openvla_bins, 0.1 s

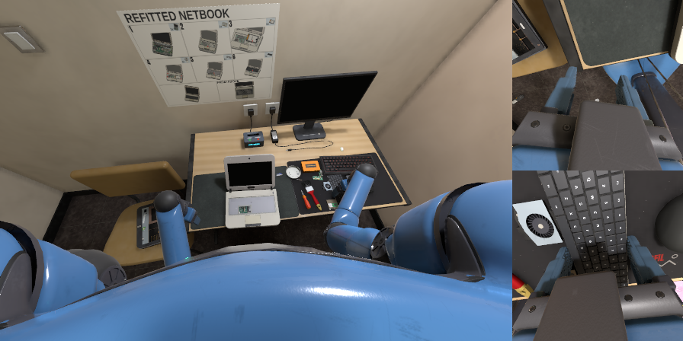R 453 118 910, 0 49 87, 99 -12 7, 80. L -285 213 753, 0 50 87, 96 24 -14, 58. Base. Head -5 60. Camera 1614, 0 -50 -87

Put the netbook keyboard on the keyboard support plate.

128 129 127 128 128 128 196 128 128 128 128 128 128 157 128 128 128 128 128
